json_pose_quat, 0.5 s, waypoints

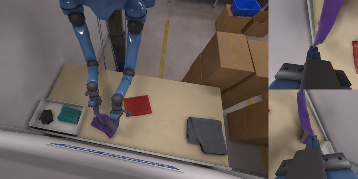R 655 19 220, 60 11 -79, 78 -29 55, 5. L 716 191 219, 58 3 -81, -78 29 -55, 4. Base. Camera 849 344 1186, -41 -7 -91, -18 98 0
{"right": {"position": [0.655, 0.019, 0.220], "rotation": [0.147, 0.748, 0.579, 0.288], "gripper": 0.005}, "left": {"position": [0.716, 0.191, 0.219], "rotation": [0.252, -0.572, 0.761, -0.172], "gripper": 0.004}, "base": [0.000, 0.000, 0.000]}

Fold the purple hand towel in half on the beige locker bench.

{"right": {"position": [0.675, -0.010, 0.277], "rotation": [0.171, 0.667, 0.641, 0.340], "gripper": 0.003}, "left": {"position": [0.703, 0.174, 0.277], "rotation": [0.307, -0.629, 0.686, -0.199], "gripper": 0.003}, "base": [0.000, -0.001, 0.000]}
